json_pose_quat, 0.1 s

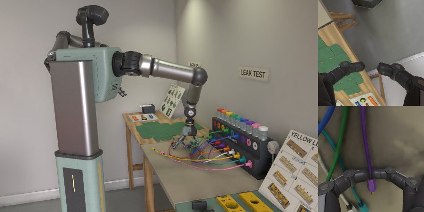R 440 -421 -2, -3 4 -100, -33 94 5, 1, tips 0 -11 127, 23 96 134, 0 8 129, -23 97 134. L 433 120 318, 0 0 -100, -10 100 0, 20, tips 0 20 129, 23 -103 129, 0 -18 131, -23 -102 129. Base. Camera -1258 -883 628, 91 35 -20, 35 -94 -4
{"right": {"position": [0.440, -0.421, -0.002], "rotation": [0.011, 0.166, -0.986, -0.023], "gripper": 0.001, "thumb": [0.000, -0.011, 0.127], "index": [0.023, 0.096, 0.134], "middle": [0.000, 0.008, 0.129], "ring": [-0.023, 0.097, 0.134]}, "left": {"position": [0.433, 0.120, 0.318], "rotation": [0.000, -0.048, 0.999, 0.000], "gripper": 0.020, "thumb": [0.000, 0.020, 0.129], "index": [0.023, -0.103, 0.129], "middle": [0.000, -0.018, 0.131], "ring": [-0.023, -0.102, 0.129]}, "base": [0.000, 0.000, 0.000]}

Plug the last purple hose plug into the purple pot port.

{"right": {"position": [0.441, -0.421, 0.002], "rotation": [0.012, 0.166, -0.986, -0.024], "gripper": 0.000, "thumb": [0.000, 0.000, 0.121], "index": [0.023, 0.090, 0.139], "middle": [0.000, -0.010, 0.116], "ring": [-0.023, 0.091, 0.138]}, "left": {"thumb": [0.000, 0.019, 0.129], "index": [0.023, -0.102, 0.130]}}
